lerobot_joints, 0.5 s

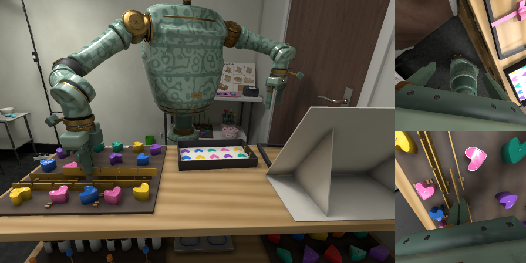R joints 23 57 -22 86 93 -107 -20, 418 -477 56, 0 1 -100, -89 46 0, 1. L joints 58 66 -68 126 108 -109 113, 353 285 149, 0 -1 -100, 35 -94 0, 110. Torso joints 417. Base. Camera 985 -452 366, -82 45 -37, 47 88 2
{"right_j1.pos": 23.3, "right_j2.pos": 56.9, "right_j3.pos": -22.4, "right_j4.pos": 86.1, "right_j5.pos": 93.4, "right_j6.pos": -107.0, "right_j7.pos": -20.0, "right_grip.pos": 1, "left_j1.pos": 58.3, "left_j2.pos": 65.6, "left_j3.pos": -67.7, "left_j4.pos": 125.9, "left_j5.pos": 107.8, "left_j6.pos": -108.7, "left_j7.pos": 112.9, "left_grip.pos": 100, "t1.pos": 417.2, "forward.pos": 0.0, "left.pos": 0.0, "turn_left.pos": 0.0}

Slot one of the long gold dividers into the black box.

{"right_j1.pos": 29.0, "right_j2.pos": 52.3, "right_j3.pos": -30.4, "right_j4.pos": 99.5, "right_j5.pos": 96.6, "right_j6.pos": -117.3, "right_j7.pos": 1.0, "right_grip.pos": 0, "left_j1.pos": 58.2, "left_j2.pos": 65.6, "left_j3.pos": -67.8, "left_j4.pos": 125.8, "left_j5.pos": 107.6, "left_j6.pos": -108.6, "left_j7.pos": 112.8, "left_grip.pos": 100, "t1.pos": 418.0, "forward.pos": 0.2, "left.pos": 0.0, "turn_left.pos": 0.0}
